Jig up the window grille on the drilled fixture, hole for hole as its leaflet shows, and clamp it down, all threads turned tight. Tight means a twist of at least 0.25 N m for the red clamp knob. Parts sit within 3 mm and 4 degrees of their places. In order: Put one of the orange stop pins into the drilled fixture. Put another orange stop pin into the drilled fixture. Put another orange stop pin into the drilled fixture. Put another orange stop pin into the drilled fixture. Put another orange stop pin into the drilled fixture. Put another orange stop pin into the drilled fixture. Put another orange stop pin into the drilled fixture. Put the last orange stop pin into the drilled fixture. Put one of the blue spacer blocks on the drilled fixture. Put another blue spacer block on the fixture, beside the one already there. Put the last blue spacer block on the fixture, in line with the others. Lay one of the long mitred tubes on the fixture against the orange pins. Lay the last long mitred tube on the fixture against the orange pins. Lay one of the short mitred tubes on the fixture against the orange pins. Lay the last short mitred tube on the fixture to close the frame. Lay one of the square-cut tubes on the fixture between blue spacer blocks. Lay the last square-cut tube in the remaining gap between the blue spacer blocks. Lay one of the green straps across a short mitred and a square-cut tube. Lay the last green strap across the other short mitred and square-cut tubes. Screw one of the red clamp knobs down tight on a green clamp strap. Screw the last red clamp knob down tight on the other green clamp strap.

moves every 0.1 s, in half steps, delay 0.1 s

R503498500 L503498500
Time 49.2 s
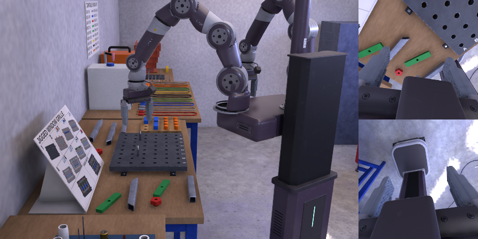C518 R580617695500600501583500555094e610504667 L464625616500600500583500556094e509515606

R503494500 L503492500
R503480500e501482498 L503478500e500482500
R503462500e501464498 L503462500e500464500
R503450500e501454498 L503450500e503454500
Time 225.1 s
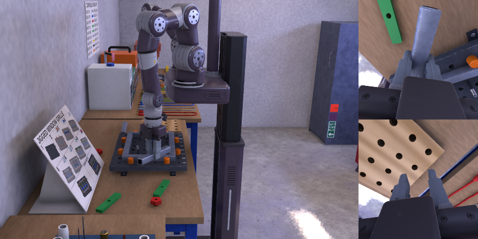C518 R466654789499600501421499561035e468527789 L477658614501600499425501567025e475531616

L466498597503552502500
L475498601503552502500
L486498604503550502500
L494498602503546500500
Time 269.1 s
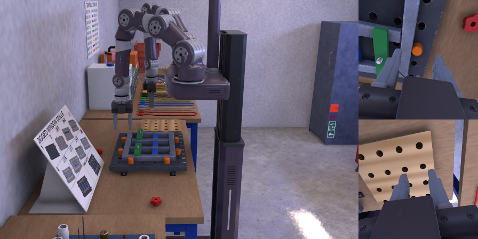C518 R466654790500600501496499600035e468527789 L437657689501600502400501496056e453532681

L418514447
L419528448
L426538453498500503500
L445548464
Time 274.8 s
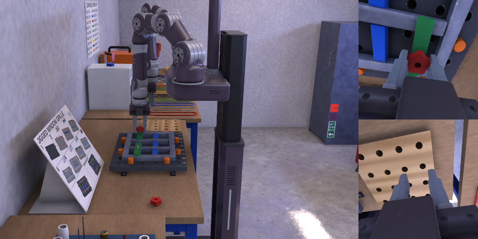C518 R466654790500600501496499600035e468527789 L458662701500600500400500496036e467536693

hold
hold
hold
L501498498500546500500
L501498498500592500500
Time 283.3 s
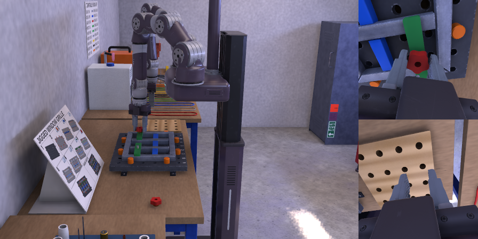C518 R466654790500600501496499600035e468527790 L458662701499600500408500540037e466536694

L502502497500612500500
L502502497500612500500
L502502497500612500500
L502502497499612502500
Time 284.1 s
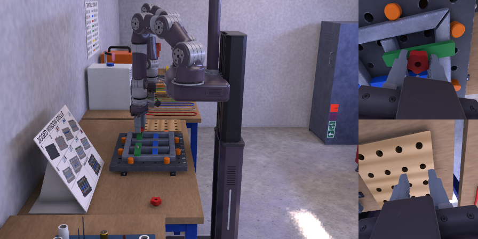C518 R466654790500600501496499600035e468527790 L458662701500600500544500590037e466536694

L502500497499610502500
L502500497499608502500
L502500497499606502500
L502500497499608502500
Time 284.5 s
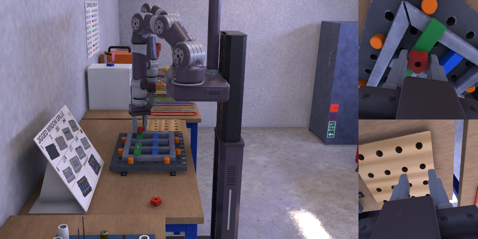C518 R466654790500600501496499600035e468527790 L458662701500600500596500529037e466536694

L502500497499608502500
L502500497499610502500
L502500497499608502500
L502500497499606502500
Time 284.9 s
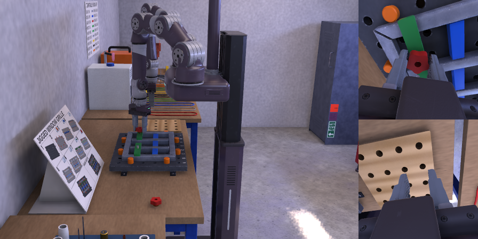C518 R466654790500600501496499600035e468527790 L458662701500600500587500451037e465536694

L502500497499606502500
L502500497500608500500
L502500497500608500500
L502500497500608500500
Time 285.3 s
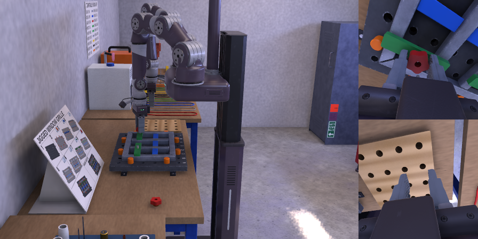C518 R466654790500600501496499600035e468527790 L458662701500600500524500403037e465536694

L502500497500606500500
L502500497500606500500
L502500497500578500500
L502500497500538500500
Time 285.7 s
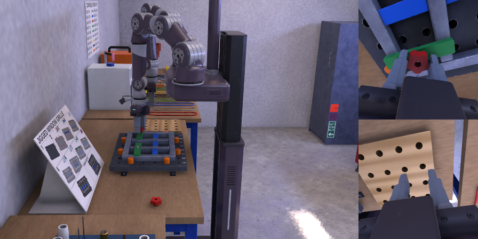C518 R466654790500600501496499600035e468527790 L458662701500600500449500414037e465536694

hold
hold
L502498497499498502510
hold
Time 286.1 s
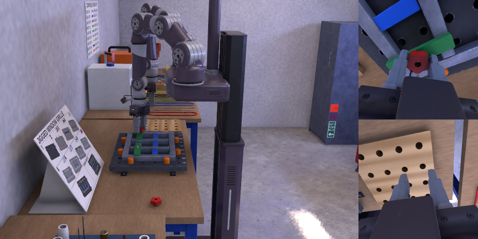C518 R466654790500600501496499600035e468527790 L458662701500600500442500419037e465536694

hold
L505500496
L504500498500490500500
L502500497500452500500
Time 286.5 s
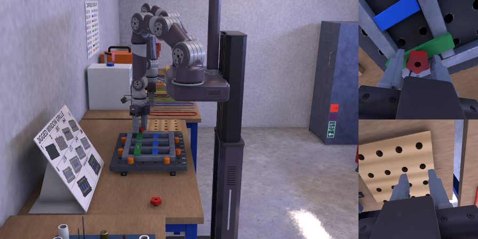C518 R466654790500600501496499600035e468527790 L458662701499600500443499418047e465536695

L502500497502412501500
L502498497502394501500
L504498498500392500500
L504500498500392500500
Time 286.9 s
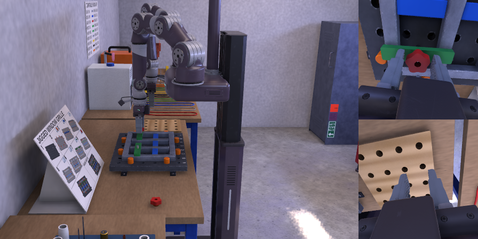C518 R466654790500600501496499600035e468527790 L458662701499600500503500400047e465536695

L501500498502392501500
L502498497502392501500
L502498497500392500500
L502500497500392500500
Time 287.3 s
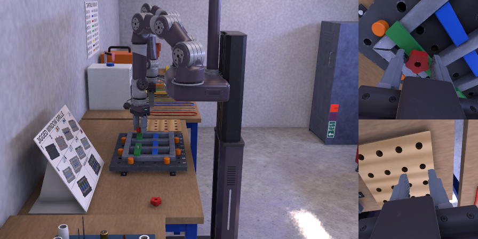C518 R466654790500600501496499600035e468527790 L458662701499600500574500433047e466536694

L502500497500392500500
L501498498502394501500
L504498498502394501500
L504500498502394501500
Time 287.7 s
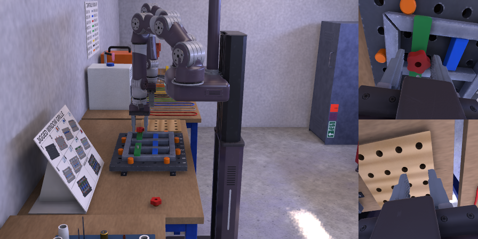C518 R466654790500600501496499600035e468527790 L458662701499600500600501508047e466536694

L502500497500392500500
L502498497501394498500
L502498497503392500500
L501500498502394501500
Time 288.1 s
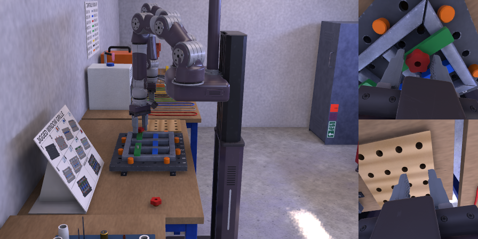C518 R466654790500600501496499600035e468527790 L458662701499600500563500577047e466536694

L501500498500392500500
L502498497500392500500
L502498497502392501500
L501498498502392501500
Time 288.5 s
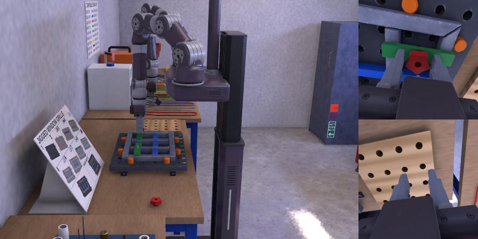C518 R466654790500600501496499600035e468527790 L458662701499600499488500599047e466536694

L502498497502394501500
L502500497500394500500
L501500498500394500500
L503498500502392501500
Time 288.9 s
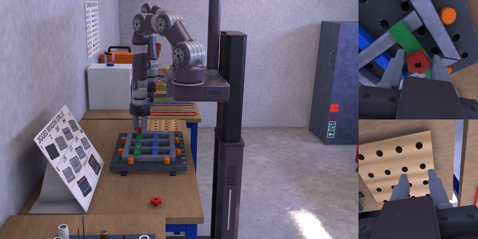C518 R466654790500600501496499600035e468527790 L458663701500600500414500551047e467537692

L503498500502394501500
L501498498500394500500
L502498497499404502460
L501500498499440502460
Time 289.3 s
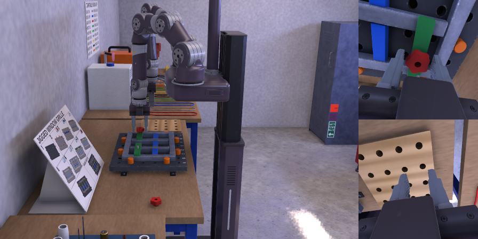C518 R466654790500600501496499600035e468527790 L458662701500600500401500485047e466536693

L501502498499480502461e527510473
Le532512467
L501504498502512501500
L501504498499552502500
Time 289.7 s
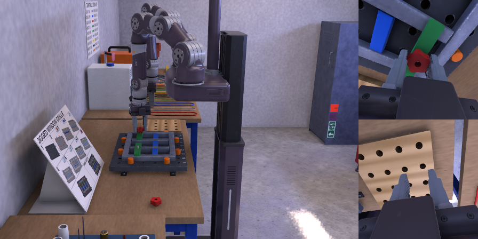C518 R466654790500600501496499600035e468527790 L458662701500600500405500468037e465536695

L501502498499590502500
L501502498499608502500
L501502498500612500500
L501502498499612502500
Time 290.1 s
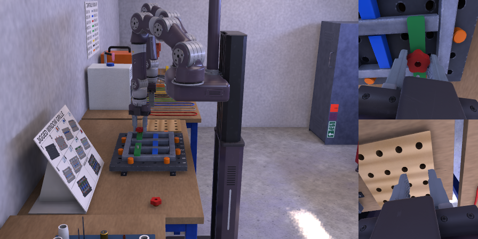C518 R466654790500600501496499600035e468527790 L458662701500600500405500530037e464536695

L501502498499612502500
L502502497499612502500
L502502497499612502500
L502502497499612502500
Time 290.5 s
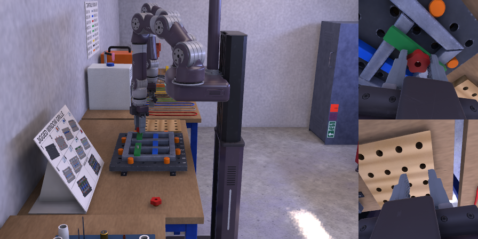C518 R467654790500600501496499600035e468527790 L458662701500600500456500590037e465536694

L502502497500612500500
L504502498498610499500
L504502498498610499500
L502502497500612500500
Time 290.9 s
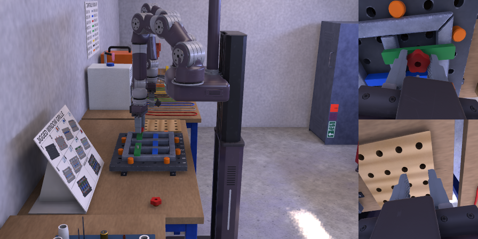C518 R466654790500600501496499600035e468527790 L458662701500600500535500594037e466536694

L502502497499610502500
L502502497499612502500
L502502497497612500500
L502502497497612500500
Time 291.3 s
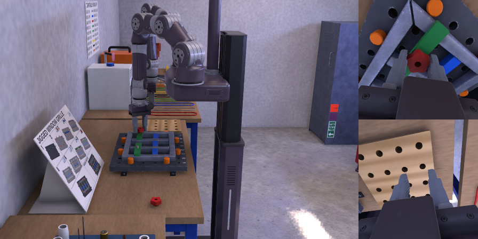C518 R466654790500600501496499600035e468527790 L458663701500600500595500531037e465536694

L502502497499612502500
L502502497500612500500
L502502497499610502500
L502500497499610502500
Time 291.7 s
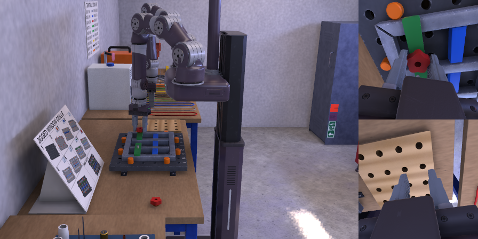C518 R466654790500600501496499600035e468527790 L458663701499600500588501452037e466536694

L502500497500610500500
L502500497500612500500
L502500497499610502500
L502500497500610500500
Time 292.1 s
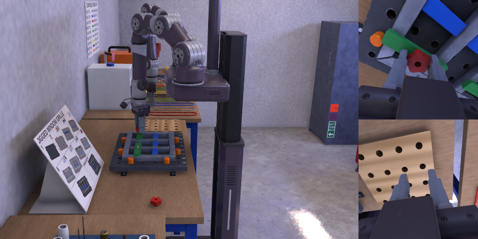C518 R466654790500600501496499600035e468527790 L458663701499600500525500403037e465536694

L502500497500608500500
L502500497500608500500
L502500497499598502500
L502500497499558502500
